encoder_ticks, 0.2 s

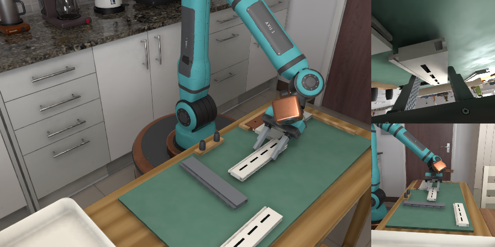R joints -47 -5 134 -57 65 121, 494 218 778, 56 -51 -65, 67 74 0, 48. Camera 1279 53 1377, -83 -7 -55, -7 100 -1
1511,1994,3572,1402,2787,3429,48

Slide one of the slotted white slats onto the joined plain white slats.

1511,1999,3577,1397,2783,3438,42
